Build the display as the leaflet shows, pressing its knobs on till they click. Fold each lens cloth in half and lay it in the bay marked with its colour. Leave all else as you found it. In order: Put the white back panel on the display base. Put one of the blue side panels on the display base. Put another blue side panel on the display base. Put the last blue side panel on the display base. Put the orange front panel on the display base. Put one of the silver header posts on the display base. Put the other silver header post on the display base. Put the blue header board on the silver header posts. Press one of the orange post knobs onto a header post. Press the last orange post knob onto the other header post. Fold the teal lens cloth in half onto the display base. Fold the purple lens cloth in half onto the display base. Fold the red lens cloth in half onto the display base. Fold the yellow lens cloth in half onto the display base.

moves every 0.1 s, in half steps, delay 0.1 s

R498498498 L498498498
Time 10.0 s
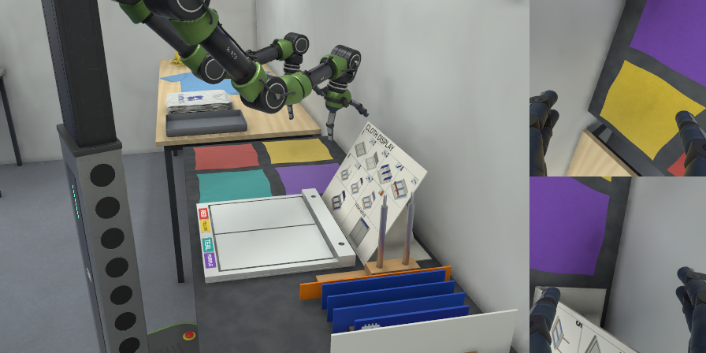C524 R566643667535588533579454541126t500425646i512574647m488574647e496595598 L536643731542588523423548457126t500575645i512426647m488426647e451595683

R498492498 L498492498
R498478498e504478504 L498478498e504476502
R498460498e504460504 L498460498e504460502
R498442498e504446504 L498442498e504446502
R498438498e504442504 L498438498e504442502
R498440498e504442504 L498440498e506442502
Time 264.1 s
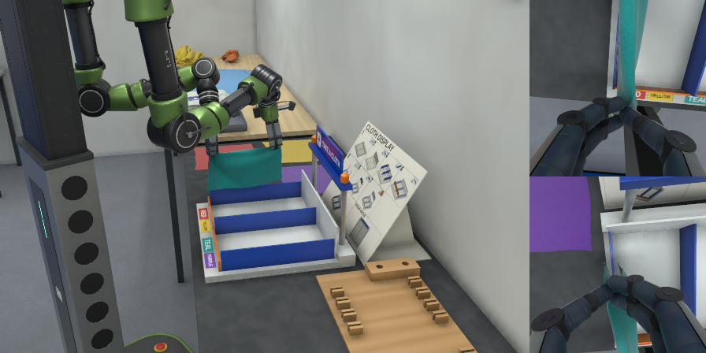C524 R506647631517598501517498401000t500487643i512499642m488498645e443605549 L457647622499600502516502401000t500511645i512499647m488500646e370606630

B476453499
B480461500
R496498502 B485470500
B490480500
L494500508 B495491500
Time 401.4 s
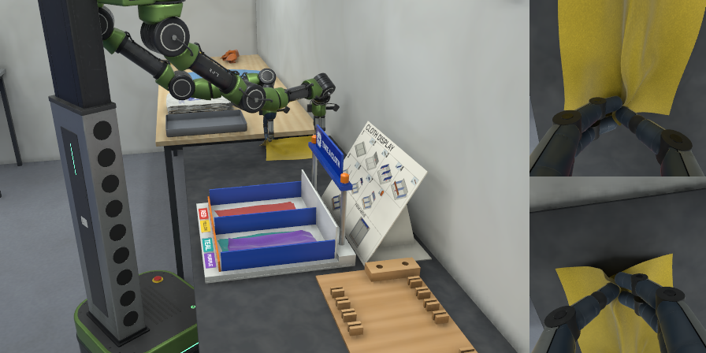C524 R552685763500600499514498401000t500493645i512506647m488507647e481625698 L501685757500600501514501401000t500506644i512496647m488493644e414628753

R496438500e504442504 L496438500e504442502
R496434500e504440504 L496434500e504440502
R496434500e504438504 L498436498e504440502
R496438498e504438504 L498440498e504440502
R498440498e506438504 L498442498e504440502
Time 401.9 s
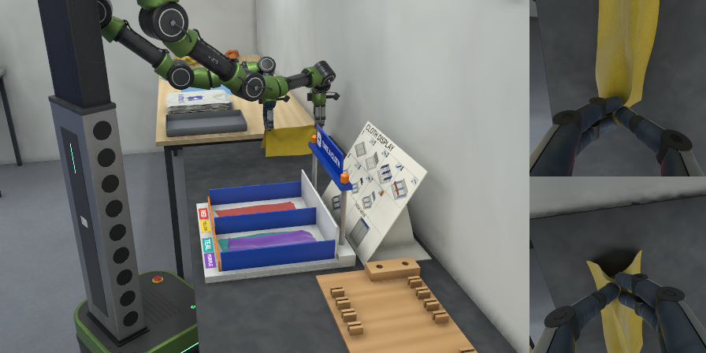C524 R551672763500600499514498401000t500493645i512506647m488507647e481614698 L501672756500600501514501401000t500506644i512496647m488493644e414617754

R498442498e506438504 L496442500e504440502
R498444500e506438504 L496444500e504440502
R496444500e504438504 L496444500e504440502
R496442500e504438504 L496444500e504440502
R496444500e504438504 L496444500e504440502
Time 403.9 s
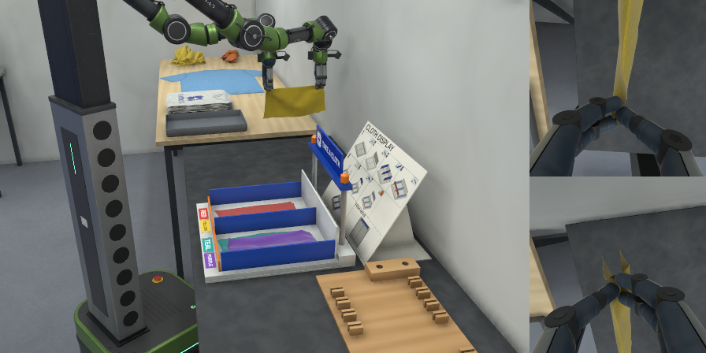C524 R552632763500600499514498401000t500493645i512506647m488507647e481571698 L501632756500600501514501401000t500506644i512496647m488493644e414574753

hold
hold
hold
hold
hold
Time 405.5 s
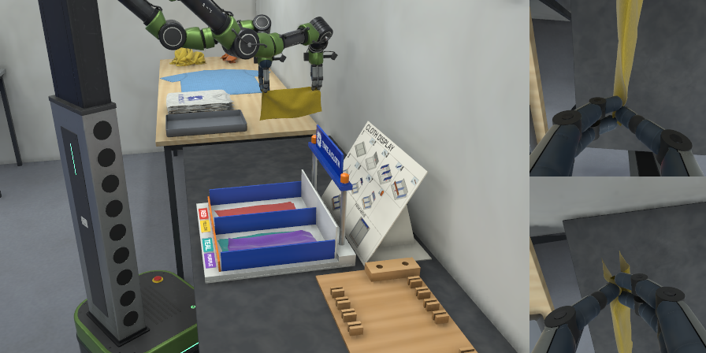C524 R547633760502600499515499401000t500493645i512506647m488507647e475579694 L496633753500600501515501401000t500506644i512496647m488493644e409580751

R420512451500496492500 L421512443500496500500
R420512451500496492500 L421514441500496500500
R420514451500496492500 L421514443500494500500
R420514451502496494500 L421514443
R420514449502496494500 L421514443500494500500
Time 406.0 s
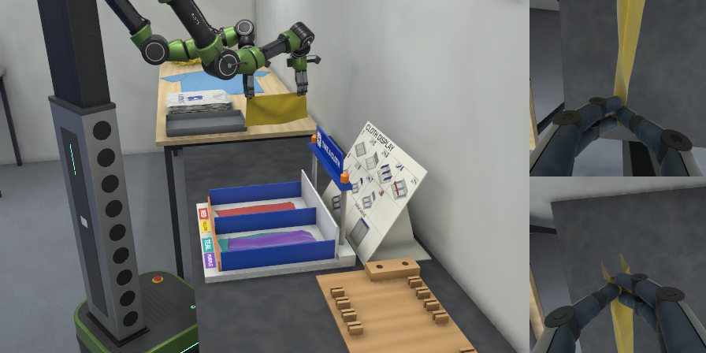C524 R531636750508600500518499402000t500493645i512506647m488507647e459593683 L481636741500600502518502402000t500506644i512496647m488493644e393592745

R420512449502494492500 L421514441
R420512451502494492500 L421514441500496500500
R420514451500496492500 L421512441500496500500
R420514451500496492500 L421514443500494500500
R420514451502496492500 L421514443
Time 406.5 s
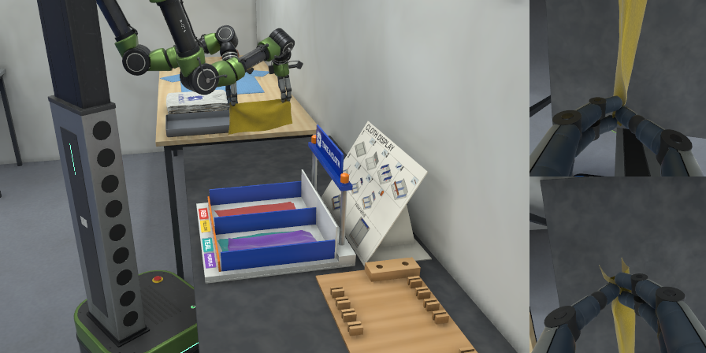C524 R515639739514599502521499402000t500493645i512506647m488507647e442602672 L466639729500600502521502402000t500506644i512496647m488493644e377600740

R420512451502496492500 L421514443498496500500
R420512451502496494500 L423514443498496500500
R424512453500496494500 L428512445
R432512457500496494500 L434512451500496502500
R445510466500496494500 L444508460500496500500
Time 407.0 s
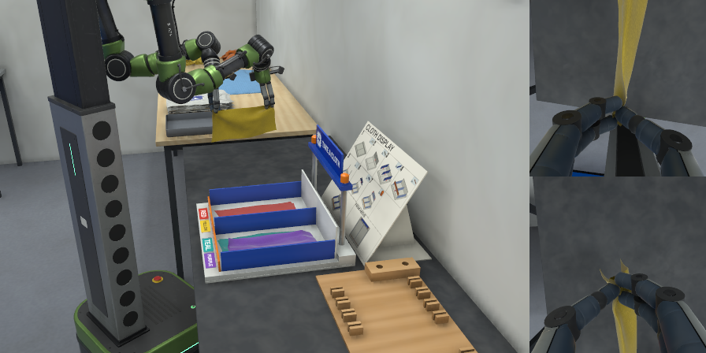C524 R499642729519598504524499403000t500493645i512506647m488507647e425605660 L450642717500600502524502403000t500506644i512496647m488493644e361604737

R457506474 L459506470
R473504485 L473504481
hold
hold
hold
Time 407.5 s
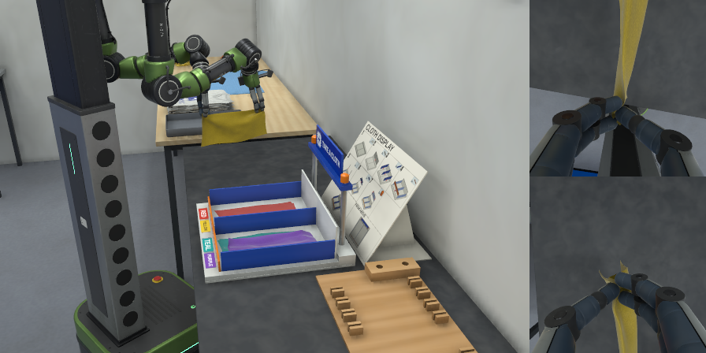C524 R491643724522598504525498403000t500493645i512506647m488507647e416605653 L442643711500600502526502403000t500506644i512496647m488493644e354605737

R498498498
hold
hold
hold
R498500498
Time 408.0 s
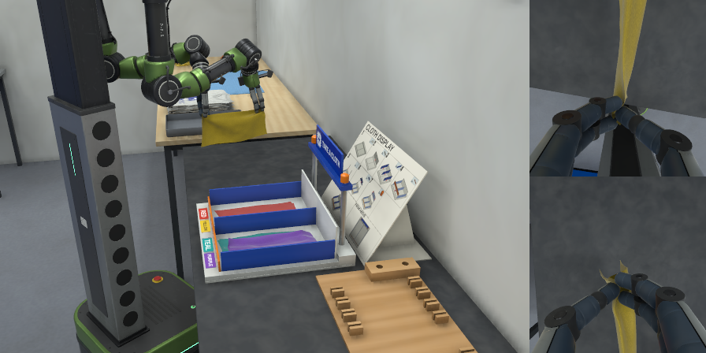C524 R491643724522598504525498403000t500493645i512506647m488507647e416605653 L442644711500600502526502403000t500506644i512496647m488493644e353605737

hold
hold
hold
R498498500502500498500
hold
B498497500
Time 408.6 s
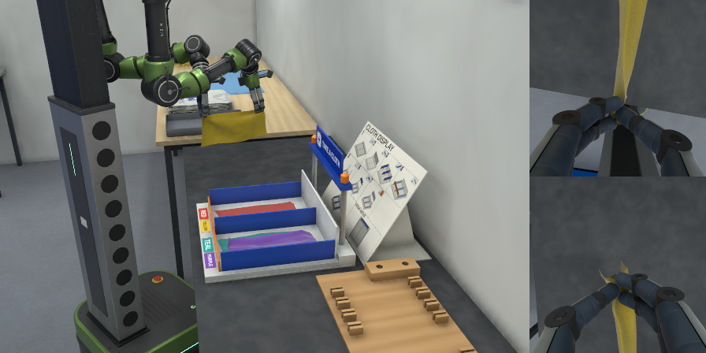C524 R491644724522597504525498403000t500493645i512506647m488507647e416605653 L442644711500600502526502403000t500506644i512496647m488493644e353605737

R498498500500500500500 B494490499
B490483498
B486477497
B482471497
R500500492 B478464496
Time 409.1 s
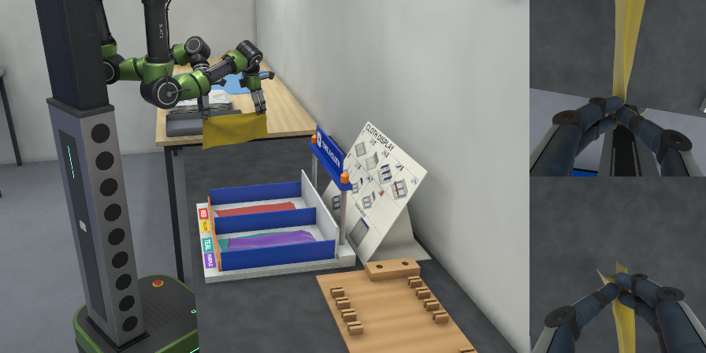C524 R493643715522597504525498403000t500493645i512506647m488507647e417605645 L444644702500600501525501403000t500506644i512496647m488493644e355605730

B475459495
R500500496 B472455495
B470451494
B468447494
B466444494
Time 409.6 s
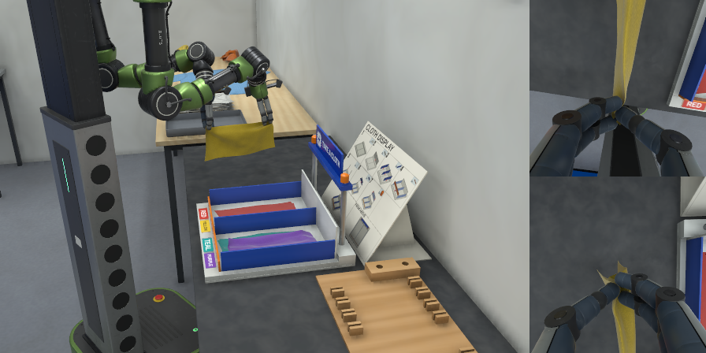C524 R499644684522597504523498403000t500493645i512506647m488507647e422605618 L450644672500600501523501403000t500506644i512496647m488493644e361605703

B464441493
B463440493
B463440493
B463440493
B464441493
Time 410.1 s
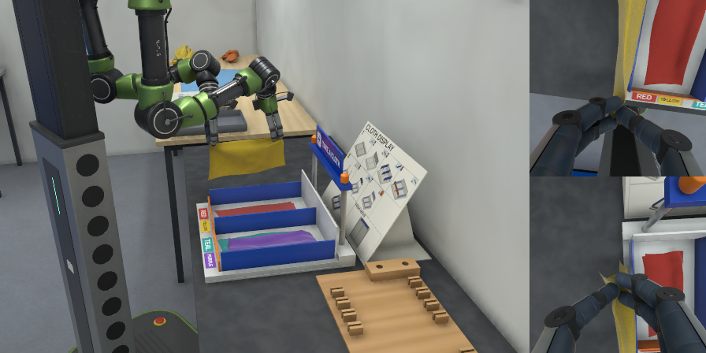C524 R507644642522597503520499402000t500493645i512506647m488507647e427605580 L457644632500600502521502402000t500506644i512496647m488493644e369605667

B465443494
B466445494
B468448494
B471452494
B474457495
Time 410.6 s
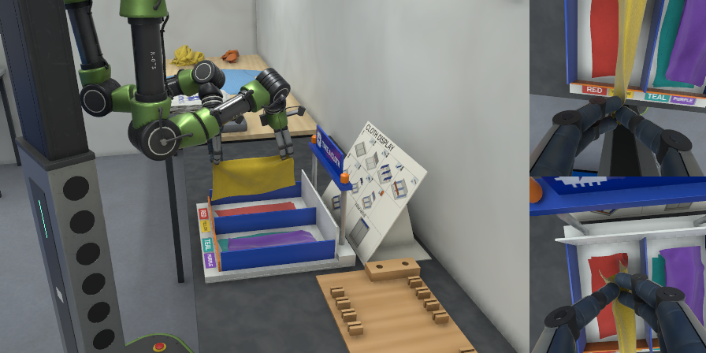C524 R513644604522597503518499402000t500493645i512506647m488507647e432605543 L463644595500600502519502402000t500506644i512496647m488493644e376605631

B477462496
B480468496
B484474497
B488481498
B492487499
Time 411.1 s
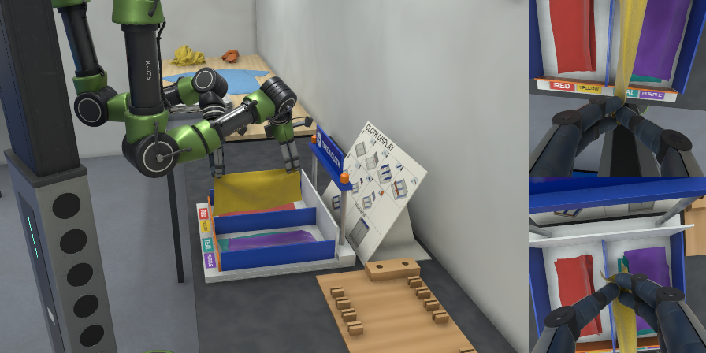C524 R516643581522597503517499401000t500493645i512506647m488507647e434605519 L465644573500600502517502402000t500506644i512496647m488493644e379605609

B496494499
hold
hold
hold
hold
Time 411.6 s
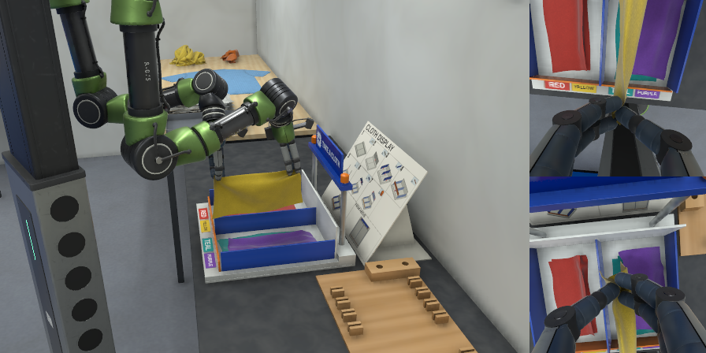C524 R516644579522597502516498401000t500493645i512506647m488507647e434605515 L466644571500600502517502401000t500506644i512496647m488493644e380605605

hold
hold
hold
hold
hold
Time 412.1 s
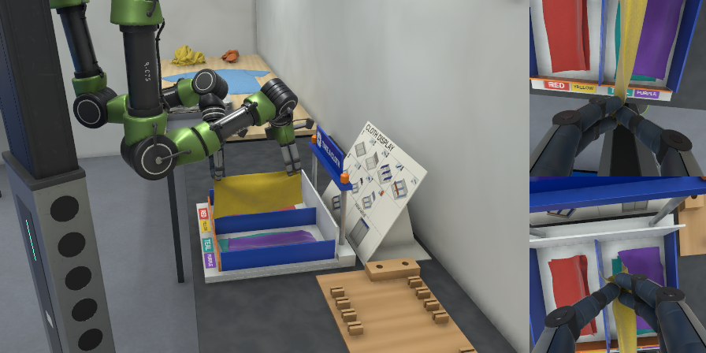C524 R516644579522597502516499401000t500493645i512506647m488507647e434605515 L466644570500600502517502401000t500506644i512496647m488493644e380605605

hold
hold
hold
R504504498500500498500 L504504498
R510510496500500496500 L510510496
R518518493502500494500 L518518495
